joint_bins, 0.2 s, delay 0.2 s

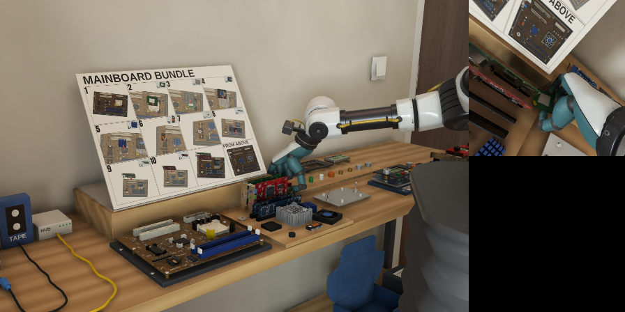R joints -8 59 88 45 -55 38, 391 -574 16, -9 16 -98, 83 -53 -16, 29, tips 16 17 109, 16 76 109, 6 45 64, -10 42 57, -22 42 52. Torso joints 383. Base. Camera 244 636 432, 22 -94 -26, -97 -23 1

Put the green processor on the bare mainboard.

127 129 128 128 128 129 66 128 128 128 128 128 128 128 128 127 128 128 127 128 128 128 128 128 128 128
